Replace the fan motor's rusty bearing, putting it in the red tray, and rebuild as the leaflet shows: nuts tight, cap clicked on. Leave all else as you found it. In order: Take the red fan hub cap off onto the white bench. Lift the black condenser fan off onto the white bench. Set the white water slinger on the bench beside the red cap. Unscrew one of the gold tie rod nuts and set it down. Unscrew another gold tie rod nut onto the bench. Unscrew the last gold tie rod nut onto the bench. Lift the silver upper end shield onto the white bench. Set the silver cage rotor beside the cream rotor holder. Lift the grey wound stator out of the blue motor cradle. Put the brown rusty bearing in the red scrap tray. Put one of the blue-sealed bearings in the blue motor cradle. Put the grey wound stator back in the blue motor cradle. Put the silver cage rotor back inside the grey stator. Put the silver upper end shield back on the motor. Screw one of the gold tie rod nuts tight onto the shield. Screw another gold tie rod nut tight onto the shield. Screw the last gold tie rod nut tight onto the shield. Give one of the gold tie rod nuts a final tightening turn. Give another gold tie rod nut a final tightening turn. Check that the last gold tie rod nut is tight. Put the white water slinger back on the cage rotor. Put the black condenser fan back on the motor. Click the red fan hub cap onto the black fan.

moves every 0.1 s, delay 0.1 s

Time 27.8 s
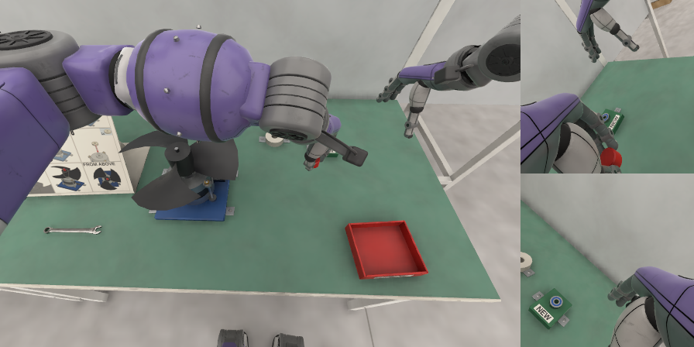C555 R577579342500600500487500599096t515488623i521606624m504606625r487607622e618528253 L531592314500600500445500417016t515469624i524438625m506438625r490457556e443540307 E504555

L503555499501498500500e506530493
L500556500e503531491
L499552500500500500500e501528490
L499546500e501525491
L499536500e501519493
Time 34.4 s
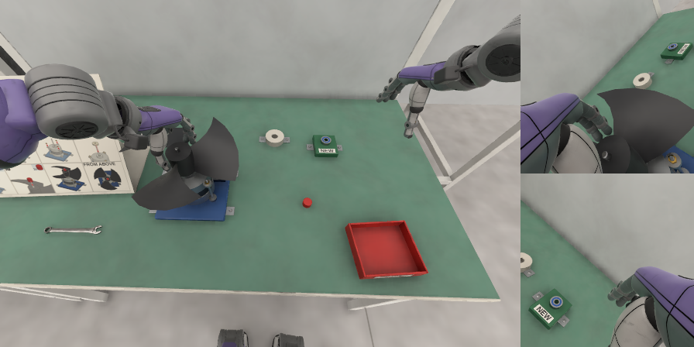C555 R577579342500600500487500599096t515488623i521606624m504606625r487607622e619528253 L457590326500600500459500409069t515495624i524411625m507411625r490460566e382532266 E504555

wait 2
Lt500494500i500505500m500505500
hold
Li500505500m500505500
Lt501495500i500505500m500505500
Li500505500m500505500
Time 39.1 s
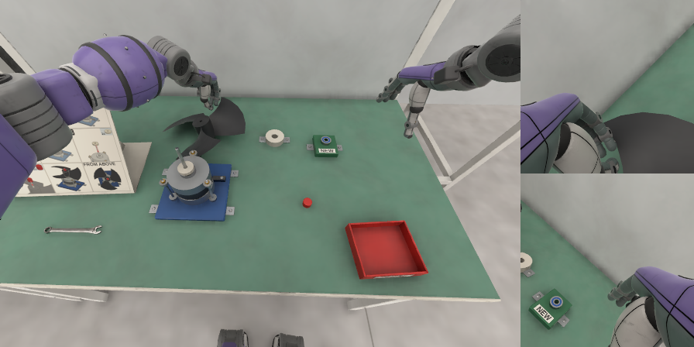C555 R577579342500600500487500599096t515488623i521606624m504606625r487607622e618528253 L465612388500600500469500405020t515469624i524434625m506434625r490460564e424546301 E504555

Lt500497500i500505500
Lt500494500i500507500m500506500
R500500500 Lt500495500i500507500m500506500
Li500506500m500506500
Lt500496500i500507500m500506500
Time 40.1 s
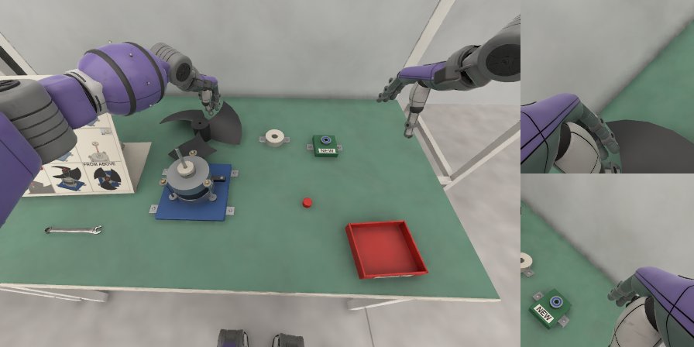C555 R577579342500600500487500599096t515488623i521606624m504606625r487607622e618528253 L465609389500600500469500405021t515471625i524435626m507434626r490460566e423545301 E504555

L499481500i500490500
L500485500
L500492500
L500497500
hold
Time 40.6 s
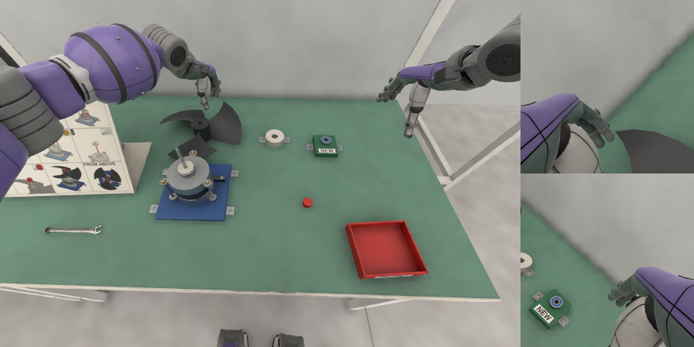C555 R577579342500600500487500599096t515488623i521606624m504606625r487607622e618528253 L465602389500600500470500405046t515484625i524423626m507422626r490460566e421542301 E504555

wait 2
Lt500502500i499498500m499502499
Lt500509501i497490501m498515491
Lt500519501i495480501m498526477
Lt500524499i494479499m500528460
Lt500518497i494484496m502517460
Lm501507479
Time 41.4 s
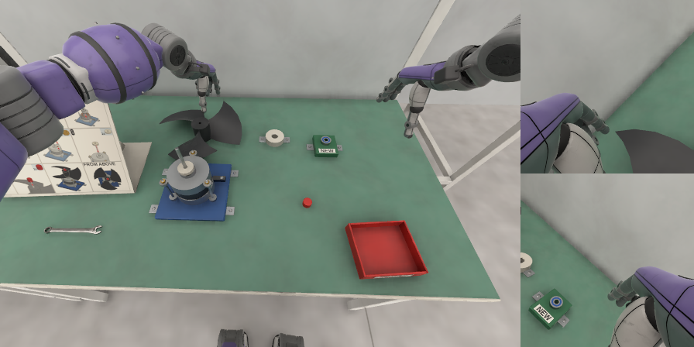C555 R577579342500600500487500599096t515488623i521606624m504606625r487607622e619528253 L465602389500600500470500405064t515506625i518400626m506454591r490460566e421542301 E504555

Lm500502493
Lm500500497
hold
L500499500t501494501i500501500
L500494500t501488501i500506500
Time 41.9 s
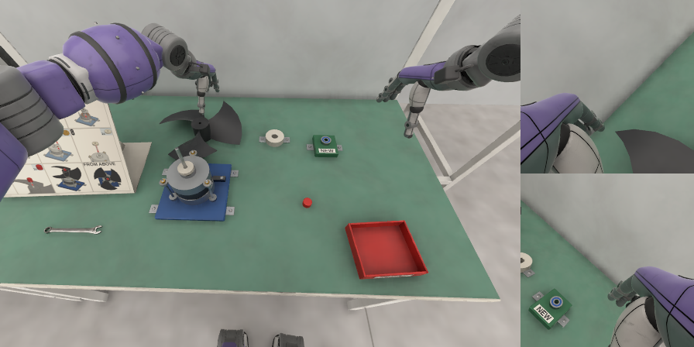C555 R577579342500600500487500599096t515488623i521606624m504606625r487607622e619528253 L465602389500600500470500405069t515511623i515399625m506456575r490460566e421542301 E504555

L500486499t501486500i500510500
L499475496t500487495i500508499
L497465491499500499500t500488487i500509490
L494462480499501497500t500489484i500511483e473482489
L490464468499502496500t500496491i501510484e463483481
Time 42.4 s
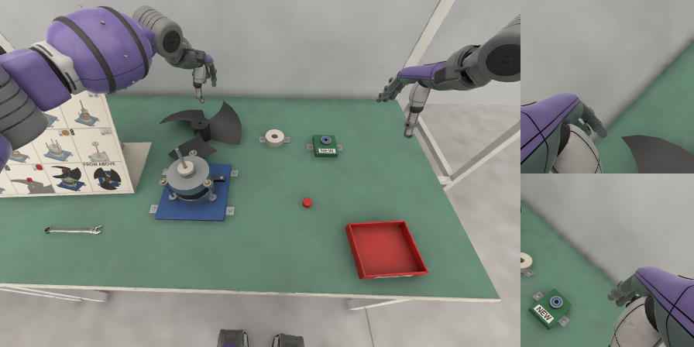C555 R577579342500600500487500599096t515488623i521606624m504606625r487607622e618528253 L464588384502600500469501405035t516487612i515418616m506456575r490460566e414536299 E504555

L487476456498502495500t500496494i500503492e458489473
L485487451497502494500t500498499i500499501e458495467
L484495447496502493500t500494498i500503501m500500498r500500498e459498462
L485499447496502493500t499500500i500501499m500500499r500499500e463498461
L485501447497502493500t500497500i501504498m500500499r500500499
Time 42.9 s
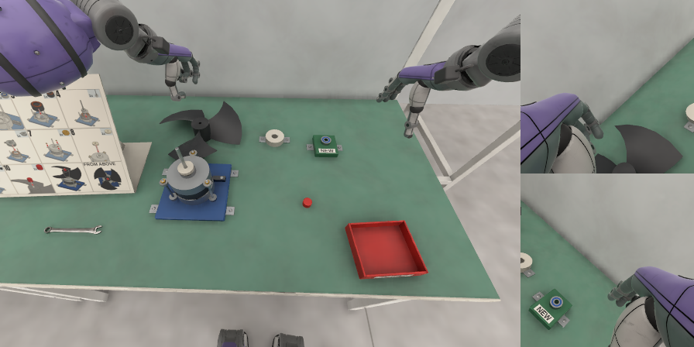C555 R577579342500600500487500599096t515488623i521606624m504606625r487607622e619528253 L456581360512599497466501406027t516482607i516424609m506456573r490460565e393533282 E504555

L484502446497502493500t500502500i500499499m500500501r500500501
L484501446496502493500
L485501447496503493500
L486503452497503494500
L489506460497502495500
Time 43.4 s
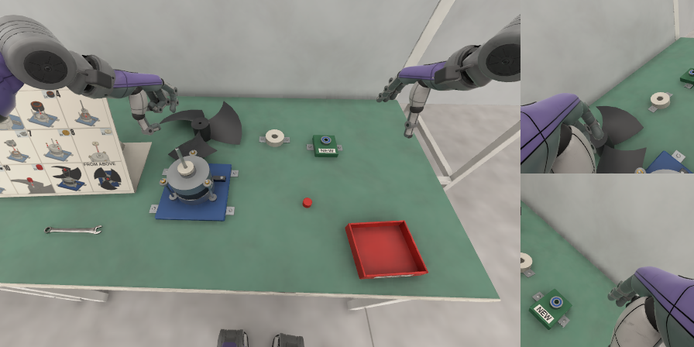C555 R577579342500600500487500599096t515488623i521606624m504606625r487607622e619528253 L449581335522597492463501407029t516484607i516423608m506456574r490460566e378530259 E504555

L493510474
L496512487498501498500
L499510496
hold
L500501500500500500500
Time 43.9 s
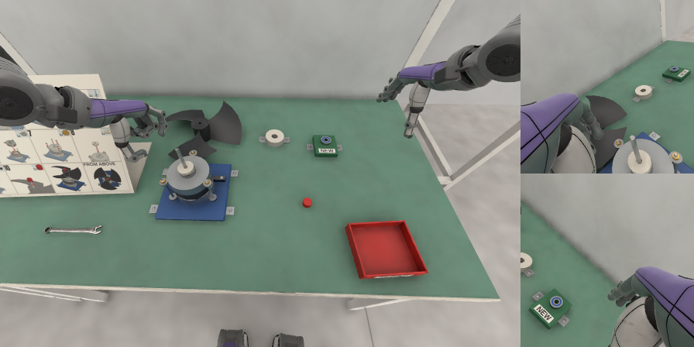C555 R577579342500600500487500599096t515488623i521606624m504606625r487607622e619528253 L446585326526596489461500408029t516484607i516423608m506456574r490460566e376529252 E504555

hold
hold
L506502500
L513504501
L521509501
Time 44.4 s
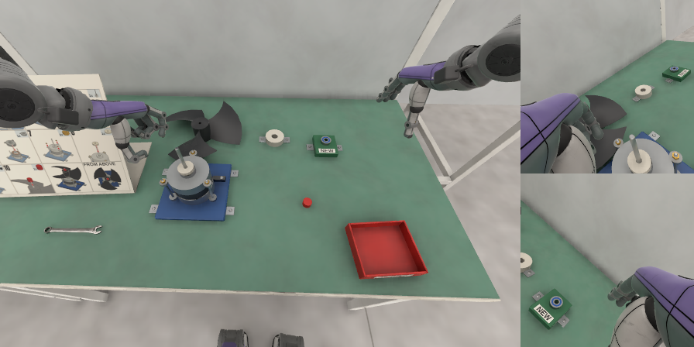C555 R577579342500600500487500599096t515488623i521606624m504606625r487607622e619528253 L449586326525596489461500408029t516484607i516423608m506456574r490460566e377530254 E504555

L525514501
L522522501
L512527501
L504530500e504507508
L501529500
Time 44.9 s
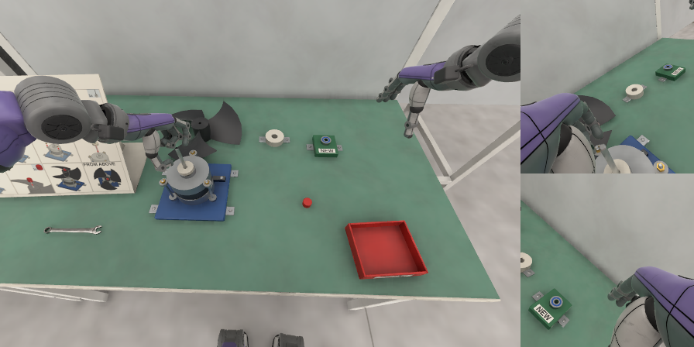C555 R577579342500600500487500599096t515488623i521606624m504606625r487607622e618528253 L457598326525596489461499408029t516484607i516423608m506456574r490460566e380535261 E504555

L500522500
L500515500
L500510500
L500509500
L500506500
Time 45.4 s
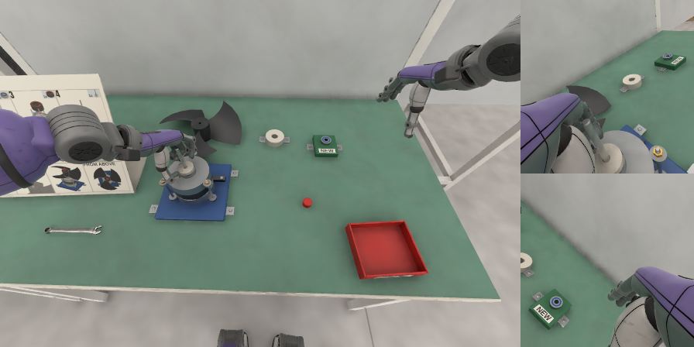C555 R577579342500600500487500599096t515488623i521606624m504606625r487607622e619528253 L457606326526596489461500408029t516484607i516423608m506456574r490460566e381537262 E504555

L500502500
hold
hold
Lt501497500i501505500
Lt501496499
Lt501494500i501505500
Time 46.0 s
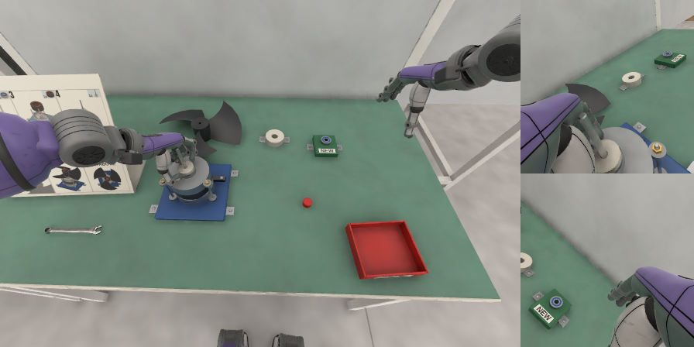C555 R577579342500600500487500599096t515488623i521606624m504606625r487607622e619528253 L457606326525596489461500408024t517481607i517427608m506456574r490460566e381537262 E504555

Lt500496500i500505500
Li500505500
Li500505500
Lt500501499i500501499
Lt500498499i500503498m500500498r500500498
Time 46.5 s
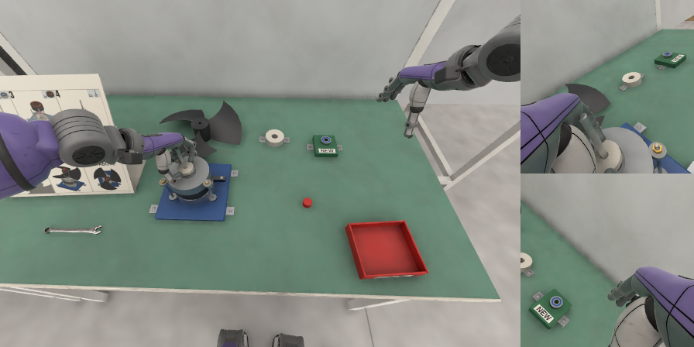C555 R577579342500600500487500599096t515488623i521606624m504606625r487607622e619528253 L457606326525596489461500408020t516479607i517431608m506456574r490460566e381537262 E504555

Lt500496499i501504498m500500497r500500497
Lm500500497r500500497
Lt501495498i501507498m500500497r500500497
Lm500500497r500500497
Lm500500497r500500497
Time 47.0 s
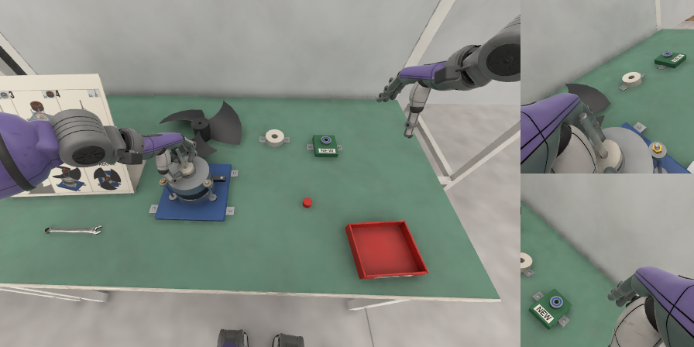C555 R577579342500600500487500599096t515488623i521606624m504606625r487607622e619528253 L457606326525596489461500408018t517477606i517431608m506456570r490460561e381537262 E504555

Lm500500497r500500497
hold
L500497500m500500497r500499497
L500490500
L500482500m500500497
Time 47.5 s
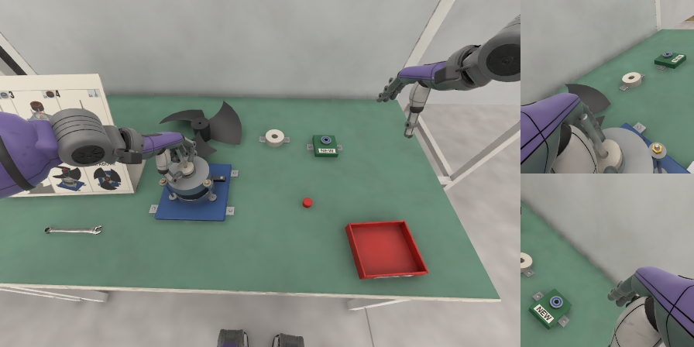C555 R577579342500600500487500599096t515488623i521606624m504606625r487607622e619528253 L457605326526596489461500408018t518477607i517431608m506456565r490459557e380537262 E504555

L500476500m500499498r500499499
L500473500
L500471500
L500473499
L500472500
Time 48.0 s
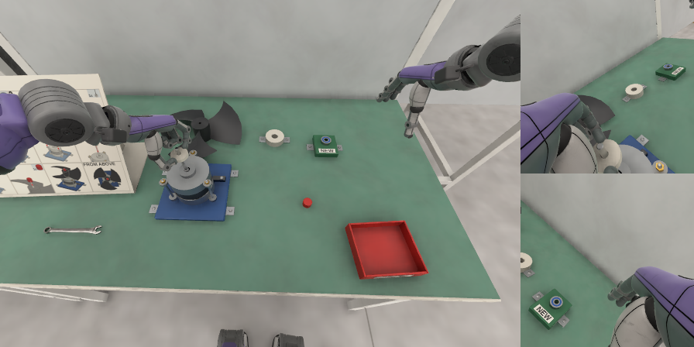C555 R577579342500600500487500599096t515488623i521606624m504606625r487607622e619528253 L457591326525596489462500408018t518477606i517431608m506455563r490458556e379533260 E504555

L501471500
L503466500
L511468496500501500500
L529479490500504500500
L545491485500506500500e513502528
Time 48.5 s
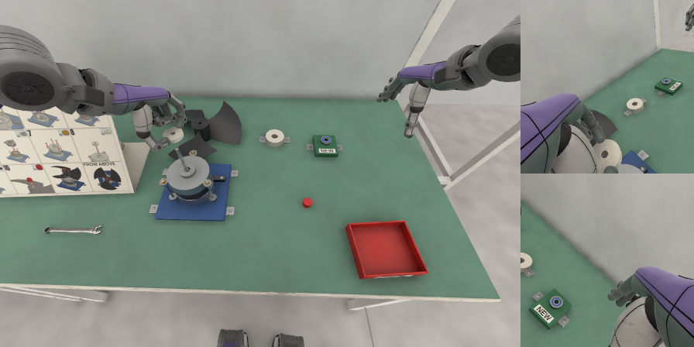C555 R577579342500600500487500599096t515488623i521606624m504606625r487607622e619528253 L465576323525596489458500409018t518477607i517431608m506455563r490458556e380530262 E504555

L554497482500507500500e518504535
L555499481500507500500t498496499r500499500e522506538
L555501480499507500500
L554502481500507500500
L553503482500506499500
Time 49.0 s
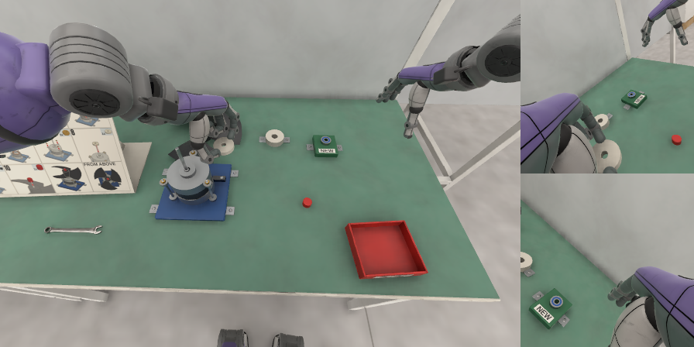C555 R577579342500600500487500599096t515488623i521606624m504606625r487607622e618528253 L493576312523596486447500415018t516477607i517431608m506455563r490457556e392534282 E504555

L554509481500507499500
L550519482500506500500e541517533
L543530485500505500500e538521524
L533541488500504500500e530528513
L523550492500503499500e521533503
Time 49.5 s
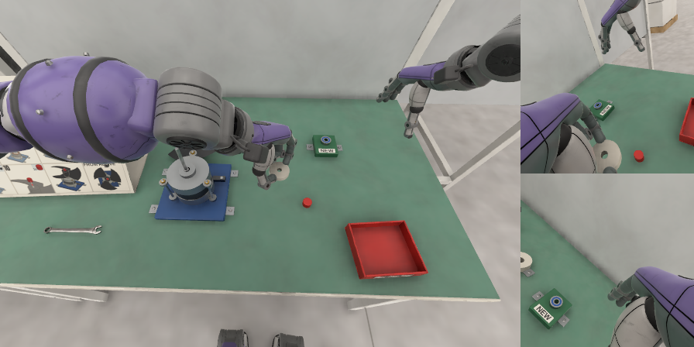C555 R577579342500600500487500599096t515488623i521606624m504606625r487607622e618528253 L515591304522596483440499420018t516477607i517431608m506455563r490457556e412545296 E504555

L512555495e511534494
L504557498e505532489
L501557500
L499557500
L498550500501500500500
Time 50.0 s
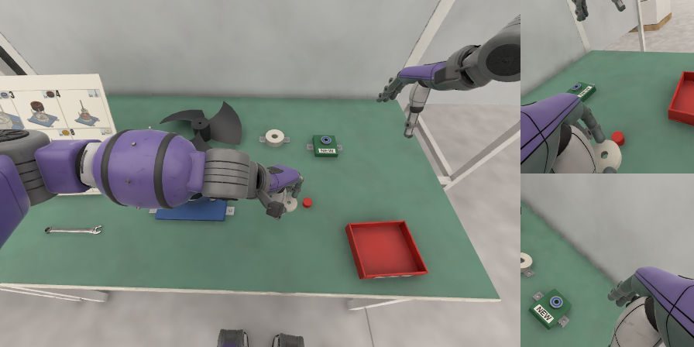C555 R577579342500600500487500599096t515488623i521606624m504606625r487607622e618528253 L517619303522596483439499421018t516477607i517431608m506455563r490457556e416561291 E504555

L498540500
L499529500
L499519500500500500500t501496498e503506497
L499513500
L500508501
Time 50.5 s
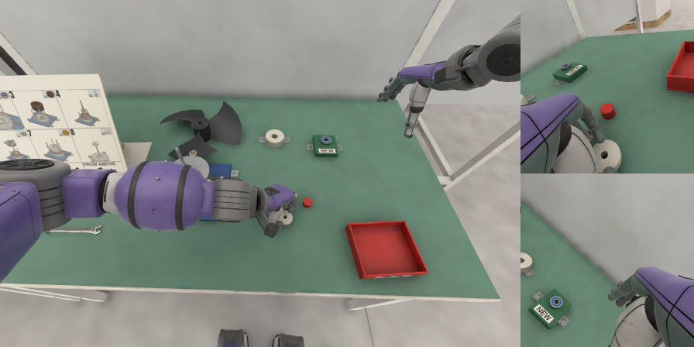C555 R577579342500600500487500599096t515488623i521606624m504606625r487607622e618528253 L517632303522596483439500421018t517477607i517431608m506455563r490457556e418567287 E504555

hold
hold
hold
Lt500497499i501504499
Lt500499500i500501500
Lt500501500i500499500
